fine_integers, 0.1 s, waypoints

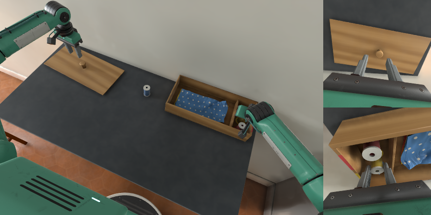R 710 -338 908, 48 1 -88, -1 100 1, 30. L 659 503 991, 1 0 -100, 12 99 0, 46. Base. Camera 134 -127 1706, 49 16 -85, 38 -92 5
70952,-33823,90772,-84,26389,102,3019,65918,50291,99101,1911,31274,-17,4568,0,0,0

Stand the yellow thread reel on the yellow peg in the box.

70997,-33852,90646,-56,26539,98,4020,65980,50257,99026,1956,31271,34,4568,-7,36,2
